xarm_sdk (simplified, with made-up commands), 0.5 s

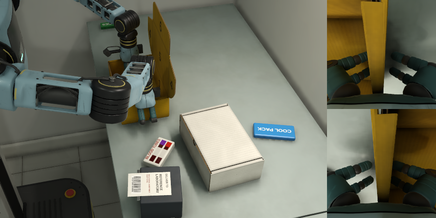R 455 -47 8, 0 3 -100, -2 100 3, 33, tips 19 -24 109, 19 25 109, -19 25 109, -19 -25 109. L 451 192 7, 0 -3 -100, -2 100 -3, 33, tips 19 25 109, 19 -25 109, -19 -25 109, -19 24 109. Base. Camera 295 -1065 1003, 16 72 -68, 97 -23 -1
right.set_servo_cartesian([455.2, -47.4, 7.8, 178.1, -0.1, -178.6])
right.set_gripper_position(249)
right.move_thumb(18.6, -24.4, 109.0)
right.move_index(18.6, 24.5, 108.7)
right.move_middle(-18.6, 24.7, 108.9)
right.move_ring(-18.6, -24.6, 109.1)
left.set_servo_cartesian([451.1, 192.5, 7.5, -178.0, -0.2, -178.9])
left.set_gripper_position(254)
left.move_thumb(18.6, 24.6, 109.2)
left.move_index(18.6, -25.1, 109.4)
left.move_middle(-18.6, -24.8, 109.4)
left.move_ring(-18.6, 24.2, 108.9)
base.move(0.0, 0.0, 0.0)

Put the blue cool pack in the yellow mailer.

right.set_servo_cartesian([454.7, -43.5, 92.8, 178.1, -0.1, -178.7])
right.set_gripper_position(250)
right.move_thumb(18.6, -24.5, 109.0)
right.move_index(18.6, 25.0, 108.8)
right.move_middle(-18.6, 24.8, 109.1)
right.move_ring(-18.6, -24.9, 109.2)
left.set_servo_cartesian([449.1, 194.1, 87.1, -178.0, -0.2, -178.9])
left.set_gripper_position(252)
left.move_thumb(18.6, 24.3, 109.3)
left.move_index(18.6, -25.7, 109.7)
left.move_middle(-18.6, -24.9, 109.5)
left.move_ring(-18.6, 24.5, 109.0)
